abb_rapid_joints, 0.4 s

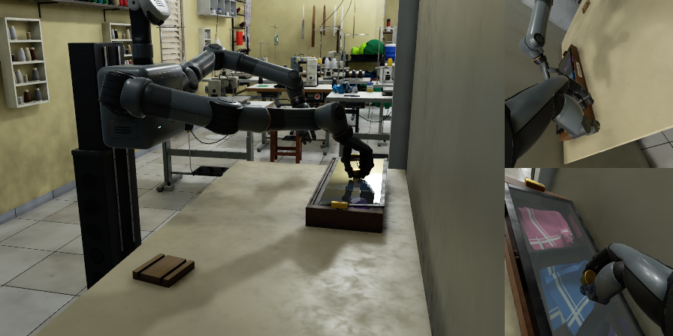R joints 79 9 -72 50 61 -51 27, 713 131 79, 1 -4 -100, 82 57 -1, 12, tips 16 30 122, 25 62 124, 6 56 124, -13 55 121. L joints 25 108 -38 100 144 -53 -100, 499 453 120, 33 7 -94, -17 99 1, 34, tips 17 -21 123, 26 -72 125, 6 -72 124, -15 -73 121. Torso joints 606. Base. Camera 792 -1398 501, -26 93 -26, 96 26 -1
T_ROB_R: MoveAbsJ [78.8,9.0,-71.7,50.5,60.6,-51.0,26.9], vmax, fine, tool0;
T_ROB_R: g_MoveTo 12.1;
T_ROB_R: Set_thumb [16.2,30.4,122.3];
T_ROB_R: Set_index [24.9,62.2,124.2];
T_ROB_R: Set_middle [5.6,55.8,123.9];
T_ROB_R: Set_ring [-13.3,55.2,120.5];
T_ROB_L: MoveAbsJ [24.6,107.7,-38.1,100.2,144.5,-52.5,-99.8], vmax, fine, tool0;
T_ROB_L: g_MoveTo 34.3;
T_ROB_L: Set_thumb [16.9,-21.3,123.4];
T_ROB_L: Set_index [25.8,-72.2,124.6];
T_ROB_L: Set_middle [5.6,-72.0,124.5];
T_ROB_L: Set_ring [-14.9,-72.6,121.5];
Set_torso [606.4];
Set_base [0.0,0.0,0.0];

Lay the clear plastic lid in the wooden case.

T_ROB_R: MoveAbsJ [78.1,10.5,-71.7,53.9,59.1,-51.8,28.9], vmax, fine, tool0;
T_ROB_R: g_MoveTo 0.0;
T_ROB_R: Set_thumb [20.2,59.3,110.4];
T_ROB_R: Set_index [22.9,38.5,114.3];
T_ROB_R: Set_middle [5.6,48.6,120.2];
T_ROB_R: Set_ring [-13.5,55.1,120.5];
T_ROB_L: MoveAbsJ [24.5,107.9,-38.1,100.4,144.8,-52.4,-100.0], vmax, fine, tool0;
T_ROB_L: g_MoveTo 34.5;
T_ROB_L: Set_thumb [17.0,-21.1,123.5];
T_ROB_L: Set_index [26.3,-72.2,124.6];
T_ROB_L: Set_middle [5.6,-72.1,124.4];
T_ROB_L: Set_ring [-15.3,-72.7,121.4];
